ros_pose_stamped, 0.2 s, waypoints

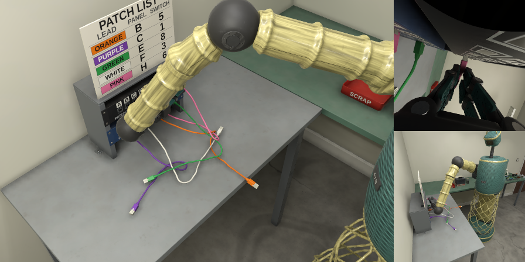R 764 -375 191, -41 -91 0, 1 -1 100, 11. Base. Camera 496 615 1029, 14 -68 -72, -98 -18 -2
pose: {position: {x: 0.7636, y: -0.3755, z: 0.1907}, orientation: {x: 0.693, y: -0.145, z: -0.150, w: 0.690}}
gripper: {position: 0.0109}
base: {forward: 0.0000, left: 0.0000, turn_left: 0.000}

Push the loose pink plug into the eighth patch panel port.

pose: {position: {x: 0.7651, y: -0.3768, z: 0.1910}, orientation: {x: 0.696, y: -0.144, z: -0.148, w: 0.688}}
gripper: {position: 0.0002}
base: {forward: 0.0000, left: 0.0000, turn_left: 0.001}
